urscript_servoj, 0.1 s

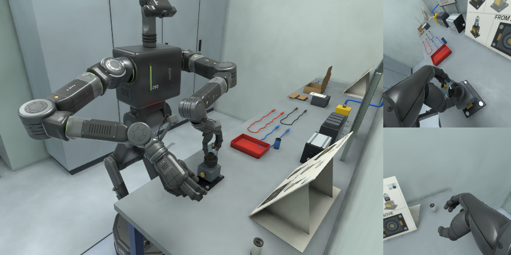R joints 50 72 -59 111 -140 41 -73, 537 -306 1050, 42 59 -69, 81 -59 -1, 48, tips 15 15 124, 24 78 125, 6 78 125, -10 40 66, -22 39 60. L joints 91 -13 -101 70 85 -115 164, 415 -65 1011, 1 0 -100, -12 -99 0, 41, tips 18 -19 124, 23 -76 126, 6 -73 125, -10 -43 56, -22 -42 51. Torso joints 379. Base. Camera 844 -752 1516, -55 70 -46, 77 64 6
servoj([0.8790, 1.2540, -1.0261, 1.9435, -2.4508, 0.7186, -1.2790]) # right
rq_move(128) # right
set_thumb([0.015, 0.015, 0.124]) # right
set_index([0.024, 0.078, 0.125]) # right
set_middle([0.006, 0.078, 0.125]) # right
set_ring([-0.010, 0.040, 0.066]) # right
set_little([-0.022, 0.039, 0.060]) # right
servoj([1.5878, -0.2326, -1.7709, 1.2153, 1.4797, -2.0059, 2.8670]) # left
rq_move(146) # left
set_thumb([0.018, -0.019, 0.124]) # left
set_index([0.023, -0.076, 0.126]) # left
set_middle([0.006, -0.073, 0.125]) # left
set_ring([-0.010, -0.043, 0.056]) # left
set_little([-0.022, -0.042, 0.051]) # left
set_torso([0.379])
set_base([0.000, 0.000, 0.0000])

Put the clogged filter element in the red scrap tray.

servoj([0.8872, 1.2575, -1.0213, 1.9490, -2.4376, 0.7275, -1.2863]) # right
set_thumb([0.015, 0.016, 0.124]) # right
set_index([0.024, 0.078, 0.126]) # right
set_ring([-0.010, 0.041, 0.066]) # right
set_little([-0.021, 0.039, 0.060]) # right
servoj([1.7081, -0.2311, -1.7781, 1.2335, 1.5941, -2.0111, 2.8577]) # left
rq_move(188) # left
set_thumb([0.019, -0.054, 0.113]) # left
set_index([0.022, -0.056, 0.121]) # left
set_middle([0.006, -0.060, 0.121]) # left
set_ring([-0.011, -0.042, 0.056]) # left
set_little([-0.022, -0.042, 0.050]) # left
set_torso([0.374])
